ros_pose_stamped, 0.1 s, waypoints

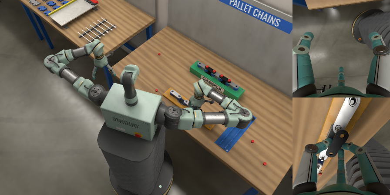R 304 -302 909, -3 2 -100, -91 40 4, 23, tips 0 -36 151, 9 5 147, -10 5 148. L 331 361 1009, 0 0 -100, 0 -100 0, 142, tips 0 82 147, 71 -41 147, -71 -41 147. Base. Camera -574 -346 2294, 51 23 -83, 35 -94 -4
right_pose: {position: {x: 0.3039, y: -0.3018, z: 0.9094}, orientation: {x: 0.546, y: -0.838, z: -0.016, w: 0.008}}
right_gripper: {position: 0.0226}
right_thumb: {thumb_x: 0.0000, thumb_y: -0.0363, thumb_z: 0.1512}
right_index: {index_x: 0.0092, index_y: 0.0049, index_z: 0.1473}
right_middle: {middle_x: -0.0100, middle_y: 0.0048, middle_z: 0.1477}
left_pose: {position: {x: 0.3312, y: 0.3608, z: 1.0091}, orientation: {x: 1.000, y: 0.000, z: -0.001, w: 0.000}}
left_gripper: {position: 0.1421}
left_thumb: {thumb_x: 0.0000, thumb_y: 0.0820, thumb_z: 0.1466}
left_index: {index_x: 0.0711, index_y: -0.0410, index_z: 0.1465}
left_middle: {middle_x: -0.0711, middle_y: -0.0410, middle_z: 0.1465}
base: {forward: 0.0000, left: 0.0000, turn_left: 0.000}

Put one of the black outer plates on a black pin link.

right_pose: {position: {x: 0.3115, y: -0.3090, z: 0.9065}, orientation: {x: 0.547, y: -0.836, z: -0.037, w: 0.021}}
right_gripper: {position: 0.0069}
right_thumb: {thumb_x: 0.0000, thumb_y: -0.0295, thumb_z: 0.1500}
right_index: {index_x: 0.0091, index_y: 0.0000, index_z: 0.1461}
right_middle: {middle_x: -0.0106, middle_y: 0.0004, middle_z: 0.1466}
left_pose: {position: {x: 0.3312, y: 0.3607, z: 1.0093}, orientation: {x: 1.000, y: 0.000, z: -0.001, w: 0.001}}
base: {forward: 0.0001, left: 0.0002, turn_left: 0.000}
